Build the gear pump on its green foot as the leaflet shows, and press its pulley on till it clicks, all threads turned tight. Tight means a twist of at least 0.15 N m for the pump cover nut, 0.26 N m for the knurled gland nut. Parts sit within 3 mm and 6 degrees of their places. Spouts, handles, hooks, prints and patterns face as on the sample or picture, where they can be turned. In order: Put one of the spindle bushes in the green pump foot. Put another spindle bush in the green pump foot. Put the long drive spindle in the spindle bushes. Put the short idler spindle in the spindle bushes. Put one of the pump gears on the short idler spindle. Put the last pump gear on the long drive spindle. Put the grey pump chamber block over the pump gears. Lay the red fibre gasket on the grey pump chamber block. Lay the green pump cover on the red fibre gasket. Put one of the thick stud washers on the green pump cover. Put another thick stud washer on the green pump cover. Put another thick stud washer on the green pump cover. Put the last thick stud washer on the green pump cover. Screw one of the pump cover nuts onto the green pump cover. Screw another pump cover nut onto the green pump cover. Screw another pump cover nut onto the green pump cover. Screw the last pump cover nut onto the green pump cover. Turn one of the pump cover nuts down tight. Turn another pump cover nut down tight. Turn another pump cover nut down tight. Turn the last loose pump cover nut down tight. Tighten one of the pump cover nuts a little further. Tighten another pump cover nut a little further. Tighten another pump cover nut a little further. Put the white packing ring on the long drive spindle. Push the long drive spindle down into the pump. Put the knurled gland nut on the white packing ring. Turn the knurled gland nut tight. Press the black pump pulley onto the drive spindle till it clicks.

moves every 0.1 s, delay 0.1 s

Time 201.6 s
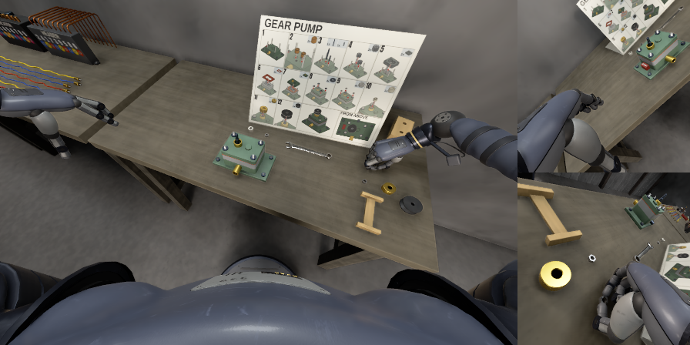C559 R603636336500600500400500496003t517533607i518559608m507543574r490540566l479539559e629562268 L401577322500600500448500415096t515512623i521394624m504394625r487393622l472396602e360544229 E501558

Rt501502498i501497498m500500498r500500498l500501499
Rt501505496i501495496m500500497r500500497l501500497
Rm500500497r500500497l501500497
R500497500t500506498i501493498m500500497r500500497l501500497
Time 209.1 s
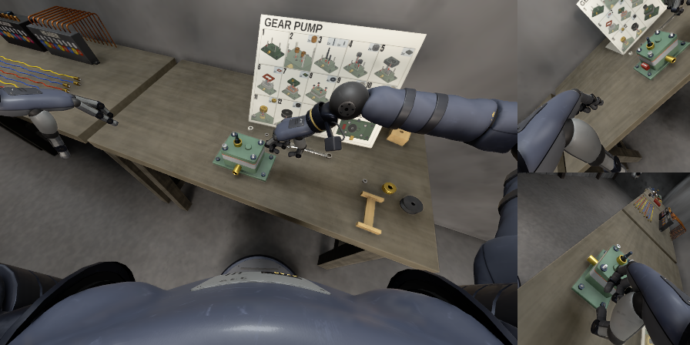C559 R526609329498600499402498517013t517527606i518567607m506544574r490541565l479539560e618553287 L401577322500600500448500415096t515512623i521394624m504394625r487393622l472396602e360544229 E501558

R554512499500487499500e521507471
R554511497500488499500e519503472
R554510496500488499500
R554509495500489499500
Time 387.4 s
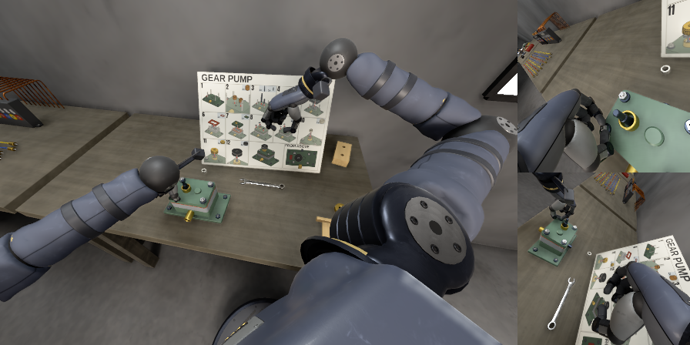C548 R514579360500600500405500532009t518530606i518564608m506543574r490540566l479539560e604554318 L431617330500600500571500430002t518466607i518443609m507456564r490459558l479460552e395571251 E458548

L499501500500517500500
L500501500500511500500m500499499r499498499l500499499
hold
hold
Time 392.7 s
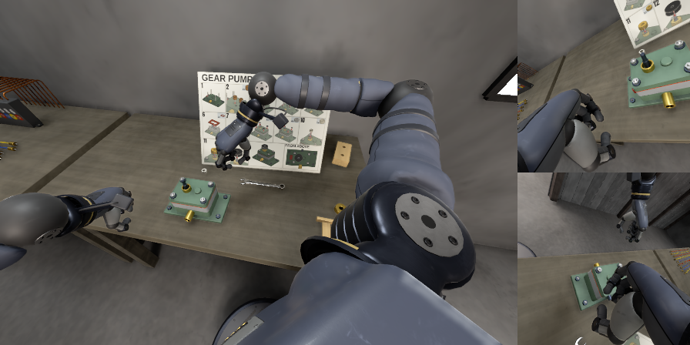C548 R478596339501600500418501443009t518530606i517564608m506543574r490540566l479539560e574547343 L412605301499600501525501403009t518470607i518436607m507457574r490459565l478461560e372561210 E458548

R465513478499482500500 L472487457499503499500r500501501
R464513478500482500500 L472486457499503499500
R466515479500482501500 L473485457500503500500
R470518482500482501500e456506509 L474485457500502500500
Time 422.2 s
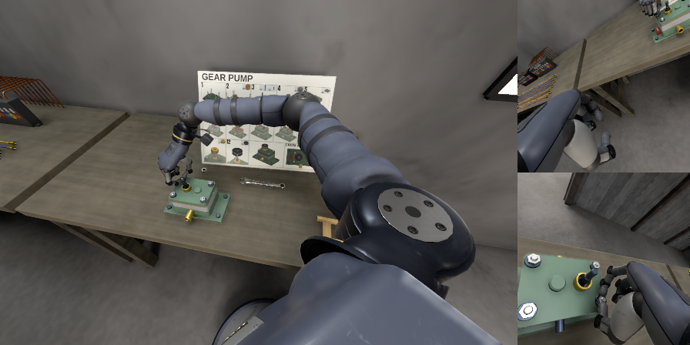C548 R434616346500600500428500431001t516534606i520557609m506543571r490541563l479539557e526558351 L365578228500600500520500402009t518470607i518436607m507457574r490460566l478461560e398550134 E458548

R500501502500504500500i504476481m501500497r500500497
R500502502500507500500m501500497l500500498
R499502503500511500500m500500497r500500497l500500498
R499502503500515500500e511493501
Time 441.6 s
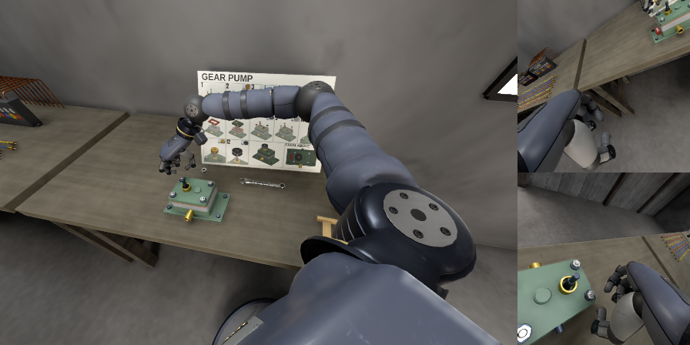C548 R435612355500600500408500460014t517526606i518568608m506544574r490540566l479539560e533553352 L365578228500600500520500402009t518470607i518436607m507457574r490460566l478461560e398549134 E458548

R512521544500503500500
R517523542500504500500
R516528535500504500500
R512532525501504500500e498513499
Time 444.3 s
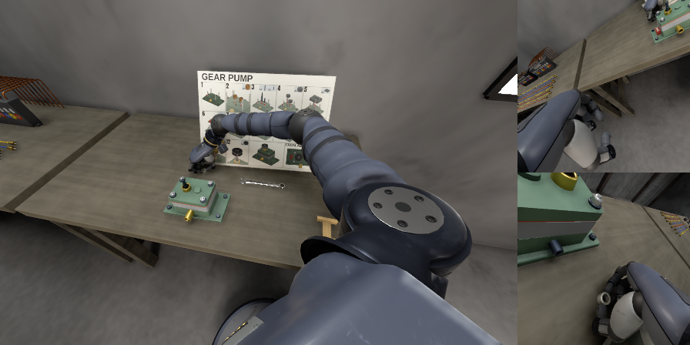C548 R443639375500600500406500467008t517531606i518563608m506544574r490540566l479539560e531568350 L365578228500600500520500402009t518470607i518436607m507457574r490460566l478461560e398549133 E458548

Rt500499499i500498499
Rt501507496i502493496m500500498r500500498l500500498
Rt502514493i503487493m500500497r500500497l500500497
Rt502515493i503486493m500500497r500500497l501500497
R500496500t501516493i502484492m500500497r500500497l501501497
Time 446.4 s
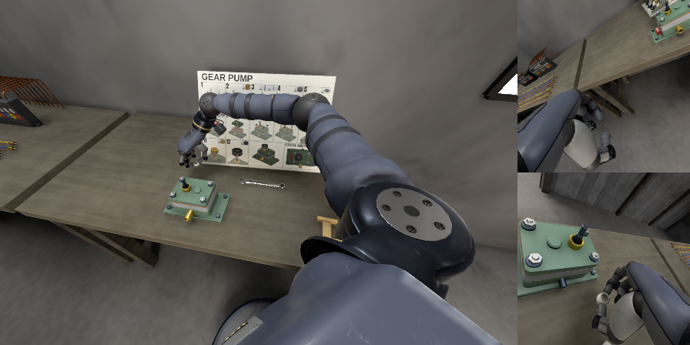C548 R442612360500600498421499439006t519532607i518561608m506545563r490543555l478542551e532556352 L365578228500600499520499402009t518470607i518436607m507457574r490460566l478461560e398549133 E458548

R497470467499483500500
R498472466498483499500
R498474466498484499500
R499479467498484499500e489491500
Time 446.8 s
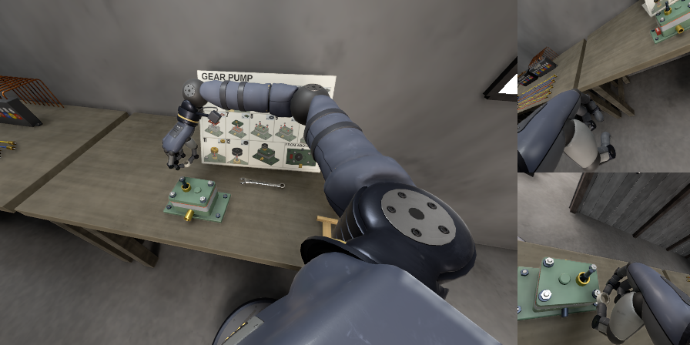C548 R441601347501600497436498423006t519532607i518561608m506545563r490543555l478542551e528552352 L365578228500600499520500402009t518470607i518436607m507457574r490460566l478461560e398549133 E458548

R499492474499485500500e488495499
R500506483499487500500e489501499
R500516491499491499500
R500517498499496499500
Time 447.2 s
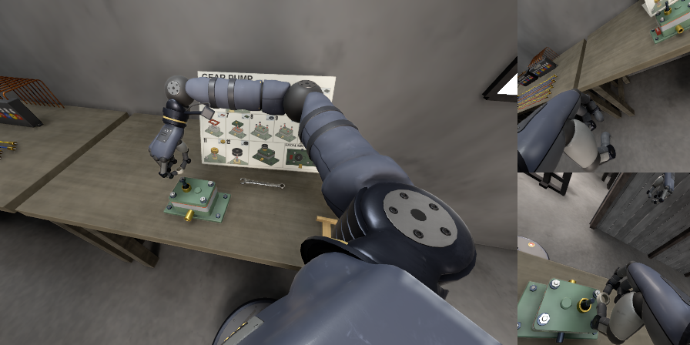C548 R440600337502600496454497411006t519532607i518561608m506545563r490543555l478542551e524552351 L365578228500600499520500402009t518470607i518436607m507457574r490460566l478461560e398550134 E458548

R500511500
hold
hold
hold
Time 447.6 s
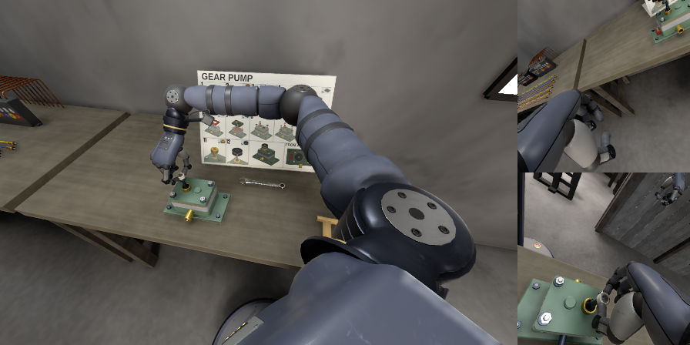C548 R440603337503600495456497410006t519532607i518561608m506545563r490543555l478542551e523554351 L365578228500600499520500402009t518470607i518436607m507457574r490460566l478461560e398549133 E458548

hold
R500502500502500503500
R501504500503500504500
R501504500502500503500t501517491
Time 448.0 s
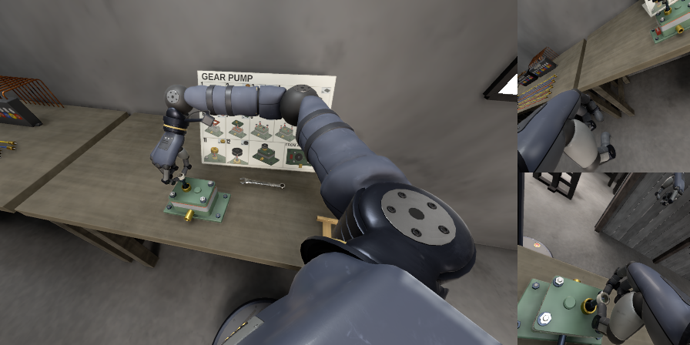C548 R440604337500600498456498410006t519532607i518561608m506545563r490543555l478542551e525554351 L365578228500600499520500402009t518470607i518436607m507457574r490460566l478461560e398549133 E458548

R500504500
R500503500
R500503500
R500506500
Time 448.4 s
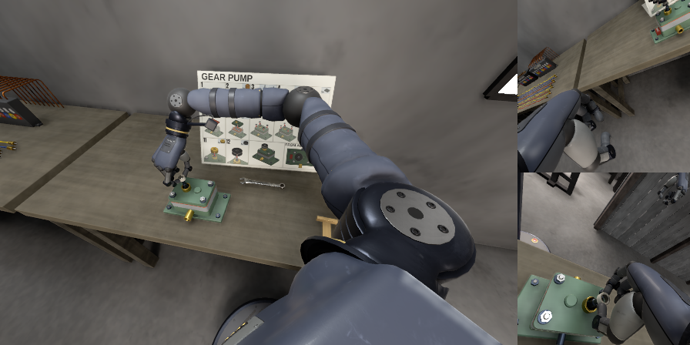C548 R440606337499600498456498410006t518532607i518561608m506545563r490543555l478542551e526555351 L365578228500600499520500402009t518470607i518436607m507457574r490460566l478461560e398549133 E458548

R500510500
R500511501
R501512501t501515494i504483490
R501511501
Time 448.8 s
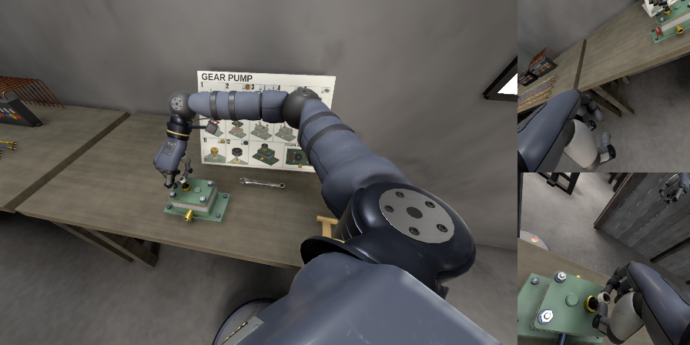C548 R440609337499600498456498410004t518534605i518561607m506545563r490543555l478542551e525557351 L365578228500600500520500402009t518470607i518436607m507457574r490460566l478461560e398549134 E458548

R500509500
R500507500
R501507501
R501508501
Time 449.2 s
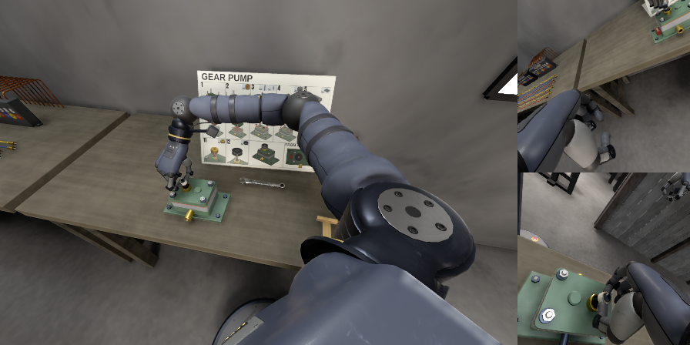C548 R440611337499600498456498410004t518533605i518561607m506545563r490543555l478542551e525558351 L365578228500600500520500402009t518470607i518436607m507457574r490460566l478461560e398549134 E458548

R500510501
R500510500
R500508500
R501507501
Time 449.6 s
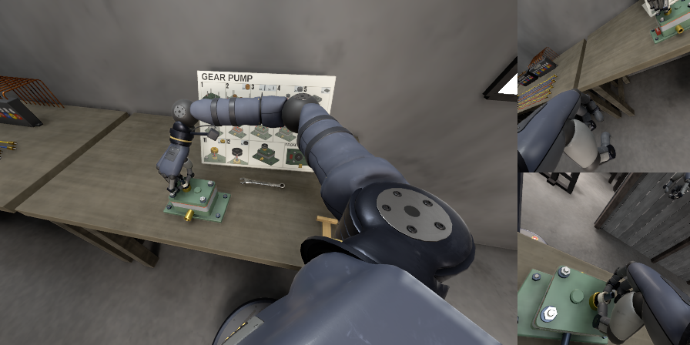C548 R440613337499600498456498410004t518533605i518561607m506545563r490543555l478542551e525559351 L365578228500600500520500402009t518470607i518436607m507457574r490460566l478461560e398549134 E458548

R501506501
Rt501515492i503485492
Rm500500499
hold
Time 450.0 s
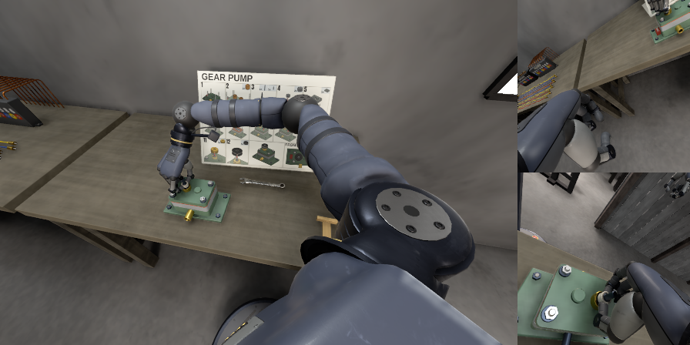C548 R440614337499600498456498410001t518535605i519558606m506545563r490543555l478542551e525560351 L365578228500600500520500402009t518470607i518435607m507457574r490460566l478461560e398549134 E458548

Rt502515492i503484492
Rt501512494i502488494
R501501500t501504498i501496498l500500501
R500499500499500500500t500499500i500501500l500500501
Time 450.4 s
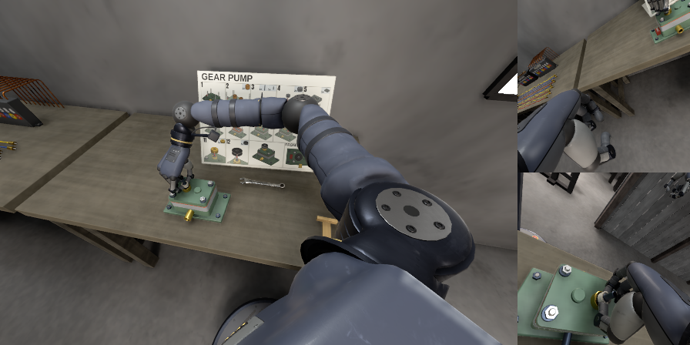C548 R440614337499600498456498410001t518535605i519558607m506545562r490543555l477542551e525559351 L365578228500600500520500402009t518470607i518435607m507457574r490460566l478461560e397549134 E458548

R500498499t500498501i500502500l501500500
R500496499t500497502i499503500m500500501r500500501
R500496500t500498501e501496500
R500496500499500501500i500501499e501496500
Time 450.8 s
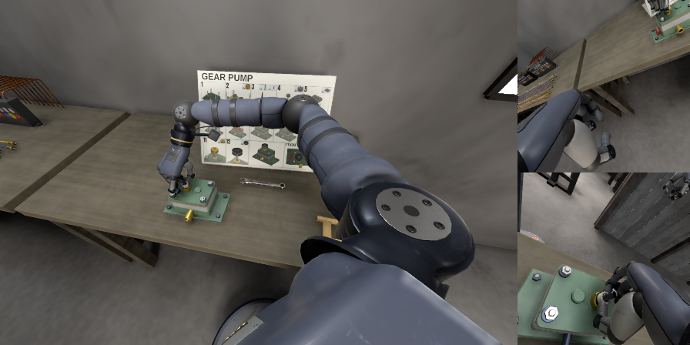C548 R440613337499600497456497410006t518532607i518562607m506545563r490544556l478542551e526559351 L365578228500600500520500402009t518470607i518436607m507457574r490460566l478461560e398549133 E458548

R500495500t500499499
R501495500499500500500
R501495499t500500498
R500495499m500499502r500499501l500499501
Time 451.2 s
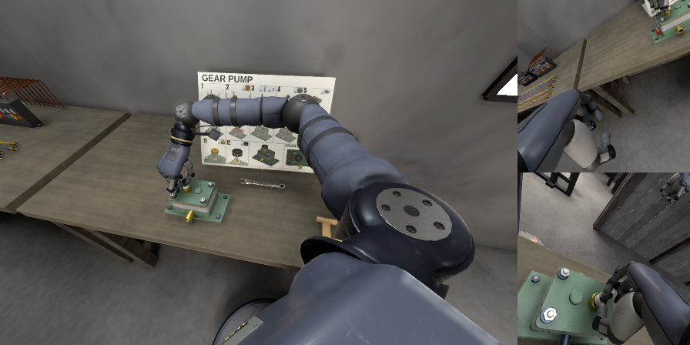C548 R440612337498600496456495410007t518531606i518562606m506545563r490544556l478542551e526559351 L365579228500600500520500402009t518470607i518436607m507457574r490460566l478461560e398549133 E458548

Rt500500501i500501501m500499505r500498504
Rt500499501m500500506r500498506l501498505
Rt500499501m500500506l501499503
Rm500500506r500500503l501498504
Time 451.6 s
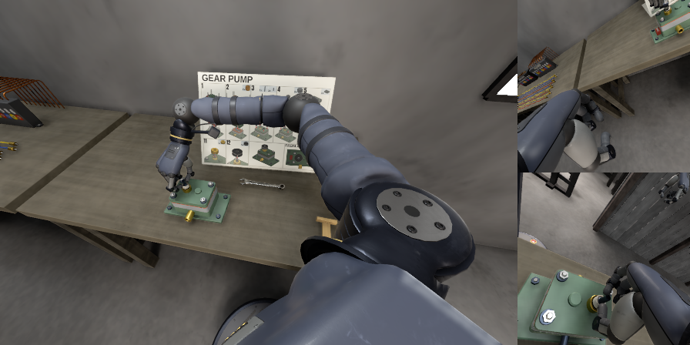C548 R440611336498600496456495410008t518531606i518563607m506544569r490541561l478540554e526559351 L365579228500600500520500402009t518470607i518436607m507457574r490460566l478461560e398549133 E458548

Rt500503500i500497500r500499504l500499505
Rt500503499i500498499l500500504
Rt500502500i500498500m500500501
Rt500502499i500497499m500499500
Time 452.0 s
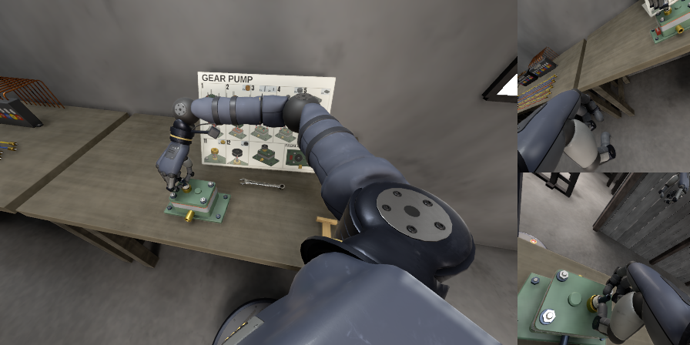C548 R440611336498600496456495410004t518533606i518561607m506544574r490540566l478539559e526559351 L365579228500600500520500402009t518470607i518436607m507457574r490460566l478461560e398549133 E458548

Rt500500501i500499501m500500501
Rt500503499i500497499m500500499r500500499l501500499
Rt500499501i500501501m500500501r500500501l501500500
Rr500500501
Rm500500501
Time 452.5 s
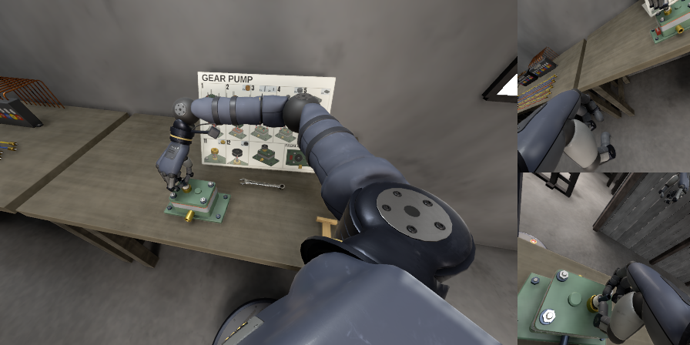C548 R440611336498600496456495410003t518534606i518560608m506543574r490540566l479539559e526559351 L365579228500600500520500402009t518470607i518436607m507457574r490460566l478461560e398549133 E458548

R500501500
R500503500
R500505500
R501508500
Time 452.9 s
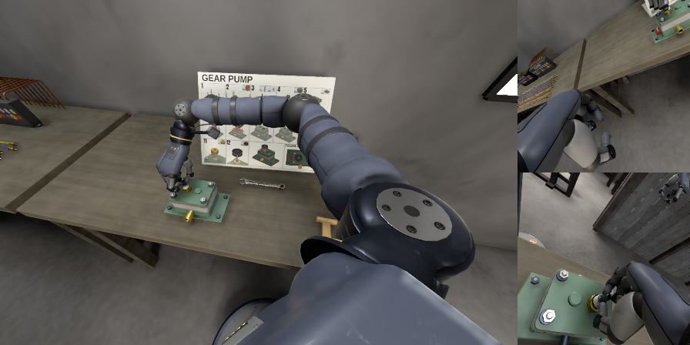C548 R440612336498600496456495410003t518534606i518561608m506543575r490540566l479539559e526559351 L365579228500600500520500402009t518470607i518436607m507457574r490460566l478461560e398549133 E458548

R501510500
R500510500499500500500
R500511500
R501512499t500499502
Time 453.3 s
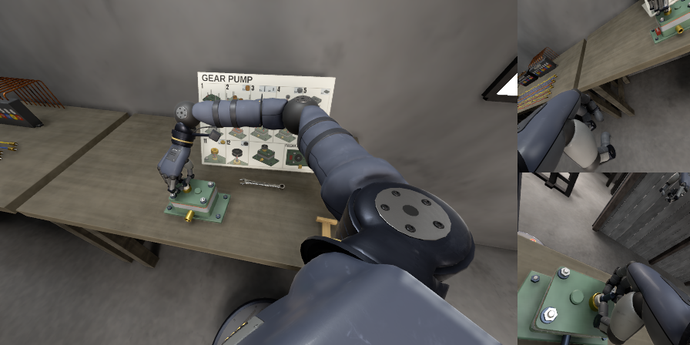C548 R440615337498600495456494411003t517534605i518561608m506543575r490540566l479539560e525561351 L365579228500600500520500402009t518470607i518436607m507457574r490460566l478461560e398549133 E458548

R501511499
R502513498
R501516498t501502500i500498499m500500499r500500499
R501518498t501505498i500495498m500500497r500500497l500500498
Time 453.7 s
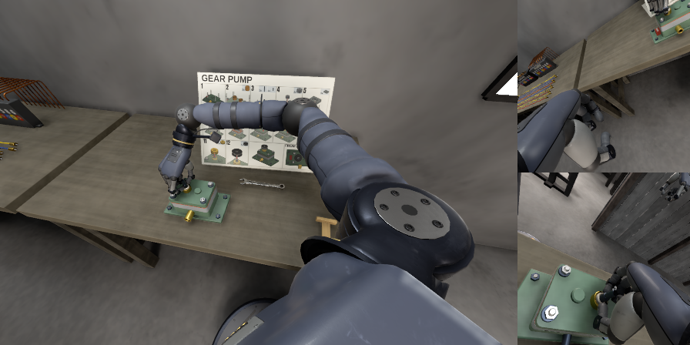C548 R439616337497600495456494411005t517533605i518563607m506544575r490540566l479539560e525562351 L365579228500600500520500402009t518470607i518435607m507457574r490460566l478461560e397549134 E458548

Rt501501500i500499500m500500499r500500499l500500499
R502517499t500505500i500496500m500500499r500500499l500500499
R502516499t501508499i501494499m500500497r500500497l501501498
Rt501510499i501492498
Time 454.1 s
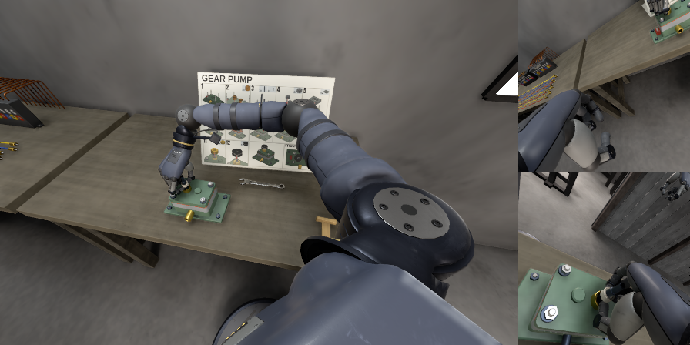C548 R439616337497600495455494411001t518535602i519559604m507544572r490540564l478539558e525562351 L365579228500600500520500402009t518470607i518435608m507457574r490460566l478461560e397550134 E458548

Rt501509499m499500497r500500497l501501498
Rt501507500i500495499m499500497r500500497l501501498 Lm499500500
R502516499t500505500i500496500m500500498r500500498l500500498
R502512499t500501500i500498500m500499500r500500501l500500501
R502508499t500499500i500501500m500499501
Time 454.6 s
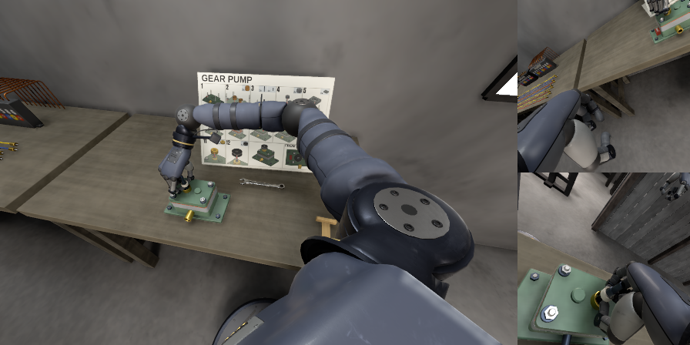C548 R439616337497600495456494411001t518536603i519559605m507545570r491540561l478540555e525562351 L365579228500600500520500402009t518470607i518435607m506457574r490460566l478461560e398549134 E458548

R502504499t500497502i500502500
R502501499t500495502i500504500e501496501
R502499499t500494501i499505500
R502498499i499503500
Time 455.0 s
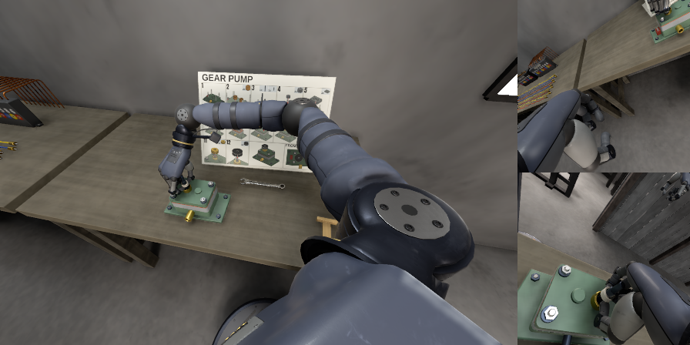C548 R440615336498600495456495410004t517534603i519562605m507544571r491540562l478540556e526560351 L365578228500600499520499402009t518470607i518435607m506457574r490460566l478461560e398550133 E458548

Rt500496501i500502501m500500501r500500501
Ri500501501l501499501
R500500500m500500501
Rm500500501
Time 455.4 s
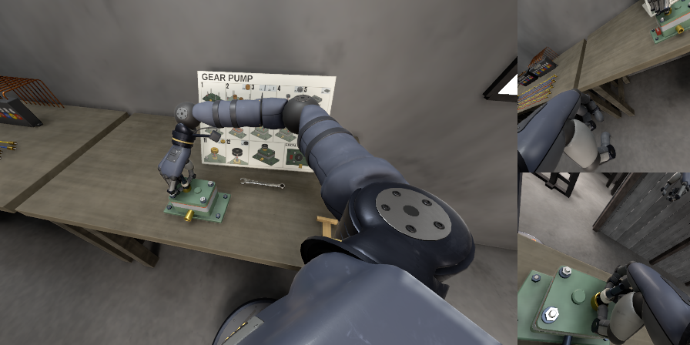C548 R440614336498600495456495410011t517529604i518565605m507544572r491540563l479539557e526560351 L365578228500600500520500402009t518470607i518435607m506457574r490460566l478461560e398549133 E458548

hold
R500500500
R499500501
R498500501
hold
R498501501t500499501i500501501r500500501l500500501
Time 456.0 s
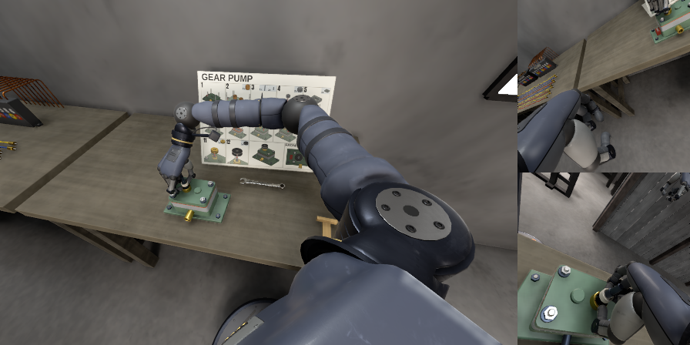C548 R440614337498600495456494410011t517529604i518565605m507544572r491540563l479539557e525560351 L365578228500600499520500402009t518470607i518435607m506457574r490460566l478461560e398549133 E458548

Ri499502502m500500501r500500502
Rt500498502m499500502l500500502
Rr499500502
Ri500501500
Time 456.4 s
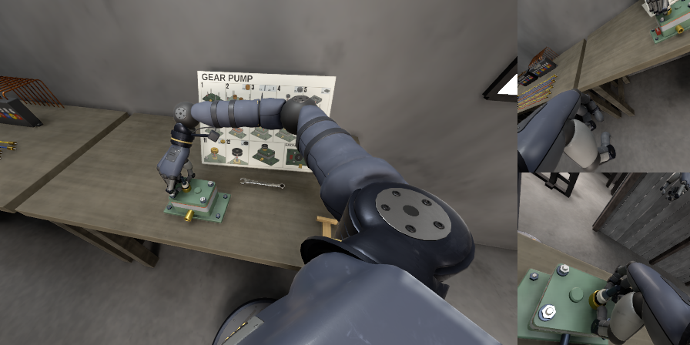C548 R439615337498600495456495410014t517527606i518567607m506544574r490540566l478539560e525560351 L365578228500600499520500402009t518470607i518435607m506457574r490460566l478461560e398549133 E458548

Ri500501500
R500499500i499500500
R500496500501500500500t500503499i500497499m500500499r500500499l501500499
R500493500t500502500i500498500m500500501r501500500l501500500
R500490500502500499500t500504499i500497499m500500499r500500499l500500499
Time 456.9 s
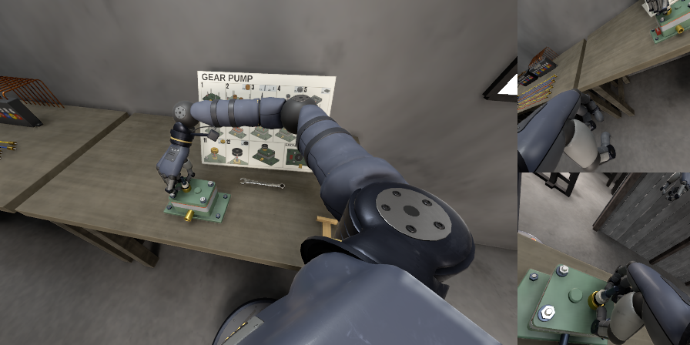C548 R439613337498600496456496410011t517529606i517566607m506544574r490540566l479539559e525559351 L365578228500600499520500402009t518470607i518435607m506457574r490460566l478461560e398549133 E458548

R500488499502500499500t500499501i500501501m500500501r500500501l500500501
R501487499502500499500t500502499i500497499m500500499r500500499l500500499
R503488499502500499500t500499501i500500501m500500501r500500501l500500501
R504490499
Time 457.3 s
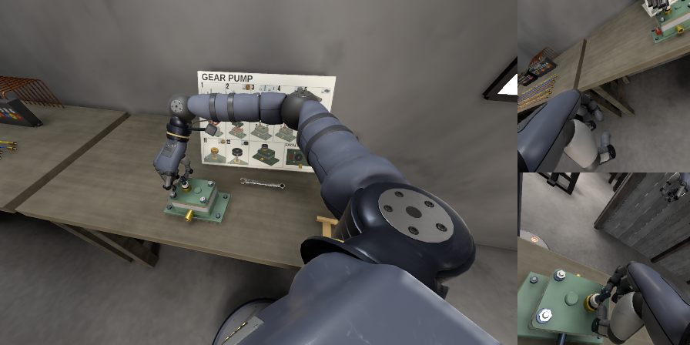C548 R440607337500600499456499410009t517530606i518565608m506543574r490540566l479539559e525556351 L365578228500600499520500402009t518470607i518435607m506457574r490460566l478461560e398549133 E458548

R504493499501500499500
Rt500499500
hold
hold
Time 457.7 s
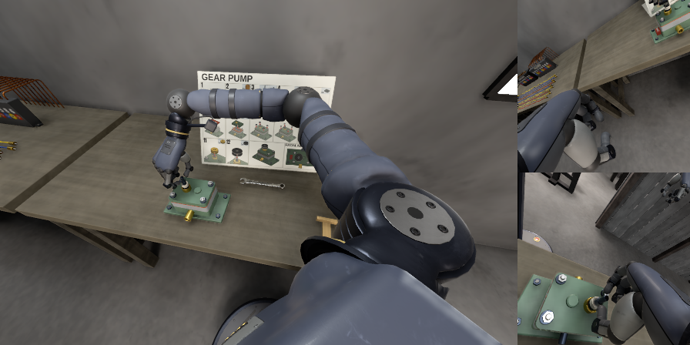C548 R441606336501600500456500410011t517528606i518565608m506543574r490540566l478539560e526555351 L365578228500600499520500402009t518470607i518435607m506457574r490460566l478461560e398549133 E458548

Rt500505500i500495500
hold
Ri501495500
Rt500502500i501494500
Ri501494500
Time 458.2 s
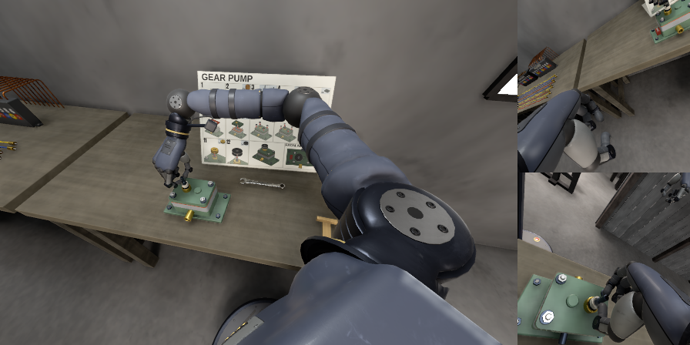C548 R441606336500600500456500410004t517533607i518560608m506543574r490540566l478539560e526555351 L365578228500600499520500402009t518470607i518435607m506457574r490460566l478461560e398549133 E458548

Rt500502500i500494500
Rt500503500i500494499
Rt500500499i500498498l500500499
Rt501503497i501496496m500500498r500500498l501500498
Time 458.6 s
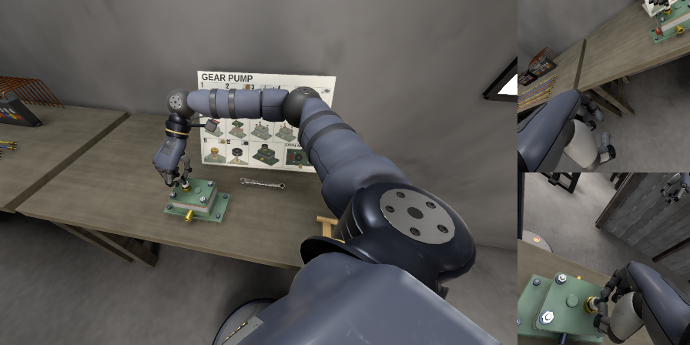C548 R441606336500600500456500410000t517534607i519555609m506543574r490540566l478539560e526555351 L365578228500600500520500402009t518470607i518435607m506457574r490460566l478461560e398549133 E458548

Rt501506496i501494495m500500497r500500497l501500497
Rt501507496i501493496m500500497r500500497
Rt501507497m500500497r500500497l501500497
Rt501507497i502492497m499500497r500500497l501501498
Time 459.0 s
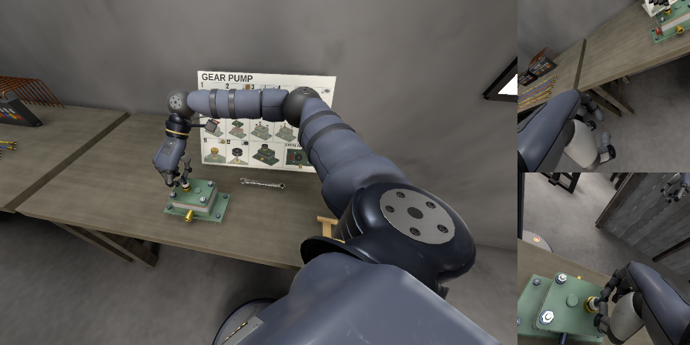C548 R441606336501600500456500410000t518535606i519554608m507543571r490540563l478539557e526555351 L365578228500600499520500402009t518470607i518435608m506457574r490460566l478461560e398549133 E458548

Rm499500497r500500497l501501498
Rm499500497r500500497l500500498
Ri500493495m500500497r500500497l500500498
Li500501500
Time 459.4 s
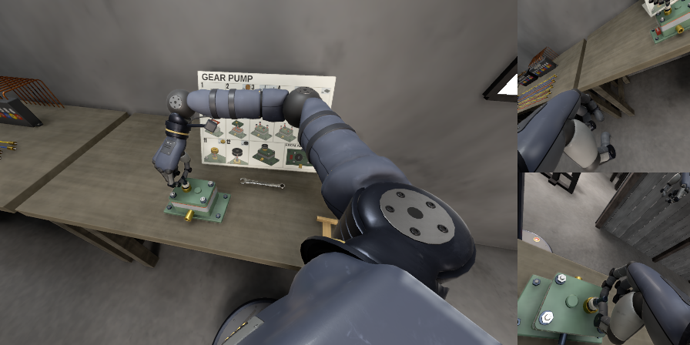C548 R441606336500600500456500410000t518535606i521554608m506544567r491539560l478540554e526555351 L365578228500600500520500402009t518470607i518435608m506457574r490460566l478461560e398549133 E458548

R499500501t501508496m500500497r499501498l501501498
R498500501
R498501501
R499501501m500501499r500501499l500501498
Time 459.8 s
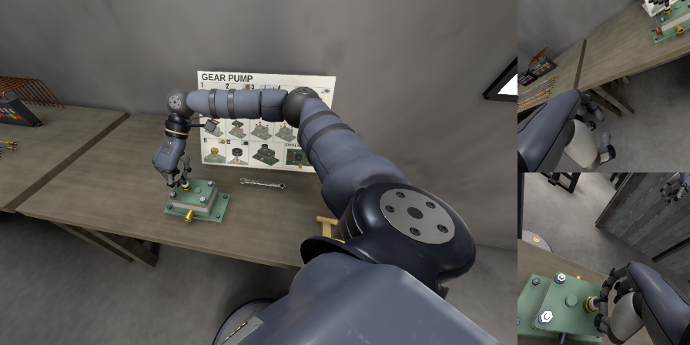C548 R440606337501600500456500410000t517535606i521554608m506544564r490540558l478541552e525555351 L365578228500600500520500402009t518470607i518435608m506457574r490460566l478461560e398549133 E458548

R501501502
hold
R502501500r499502500
R501501499
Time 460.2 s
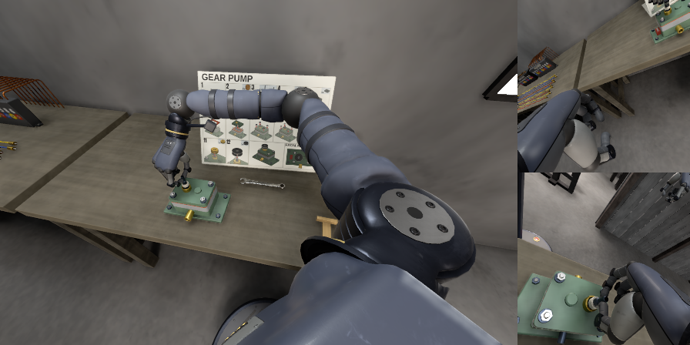C548 R440607337500600500456500410000t517535606i521554608m506545563r491541557l477542551e525556351 L365578228500600500520500402009t518470607i518435608m506457574r490460566l478461560e398549133 E458548

R500502498
hold
R500502500
R501502501
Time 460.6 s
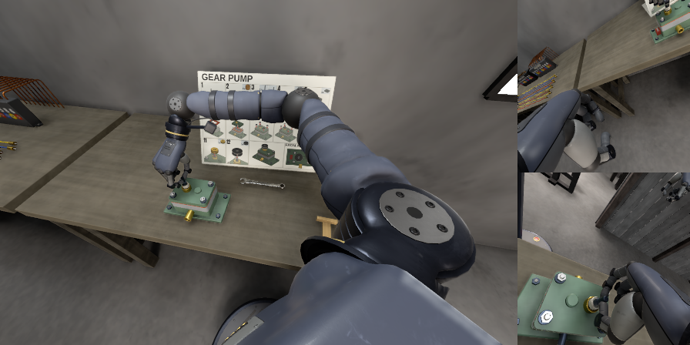C548 R440607336501600500456500410000t517535606i521554608m506545563r490542557l477542550e525556351 L365578228500600499520500402009t518470607i518436608m506457574r490460566l478461560e398549133 E458548

R501503501
R501504501t503507497r500501499l501500500
R501505501
R501505501
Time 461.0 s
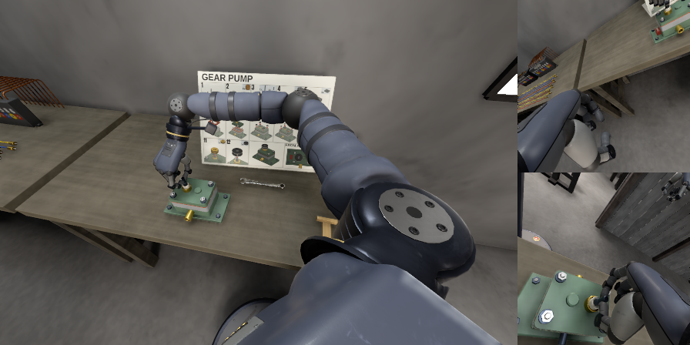C548 R440609337500600500456500410000t518535606i521555608m506545563r490543556l477542550e525557351 L365578228500600500520500402009t518470607i518436608m506457574r490460566l478461560e398549134 E458548

R501503501
R501502501
hold
hold
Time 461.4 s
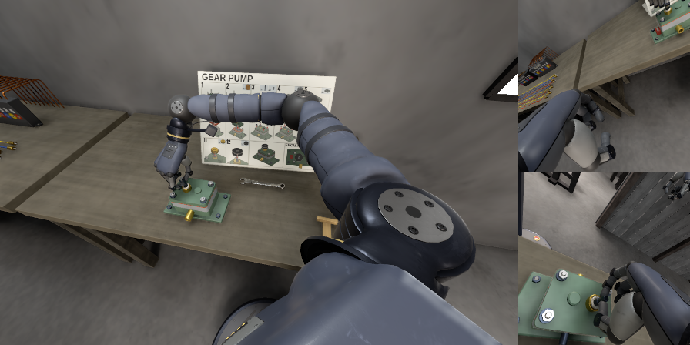C548 R440610337500600500456500410000t518535606i521555608m506545563r490543556l478542550e525557351 L365578228500600500520500402009t518470607i518436608m506457574r490460566l478461560e398549134 E458548

hold
Rt502505498i500493497
Rt501502499i500498499
R501503501499500501500t500499500i500501500e503499500
R501504501t500498500i500502500
R501505500498500501500
